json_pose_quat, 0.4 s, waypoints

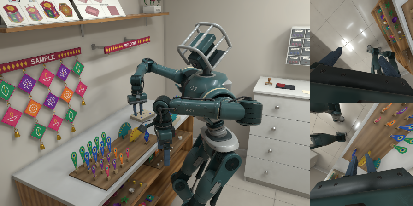R 396 -138 1021, 0 0 -100, 98 18 0, 24. L 362 408 1081, 0 0 -100, 0 -100 0, 110. Base. Camera 534 1223 1632, -16 -91 -37, -98 19 -3
{"right": {"position": [0.396, -0.138, 1.021], "rotation": [0.001, -0.640, -0.768, 0.000], "gripper": 0.024}, "left": {"position": [0.362, 0.408, 1.081], "rotation": [0.000, 1.000, 0.000, 0.000], "gripper": 0.110}, "base": [0.000, 0.000, 0.000]}

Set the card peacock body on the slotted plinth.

{"right": {"position": [0.357, -0.182, 0.974], "rotation": [0.002, -0.848, -0.529, 0.002]}}
